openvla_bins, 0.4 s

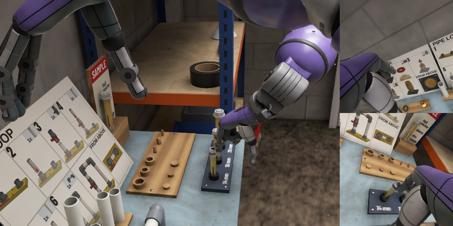R 154 96 898, 7 89 45, -76 -25 60, 51, tips 15 2 124, 13 92 125, 6 43 74, -10 40 66. L -91 -19 378, 7 89 45, 99 -10 3, 96, tips 15 12 123, 21 -106 124, 4 -106 125, -13 -107 122. Base. Camera 597, -7 -89 -45

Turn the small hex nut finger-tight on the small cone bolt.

112 130 127 128 128 128 133 128 128 128 128 127 128 128 128 128 128 128 128 128 128 128 128 128 128 255 128 128 128 128 128 128 128 128 128 128 128 128 128 128 128
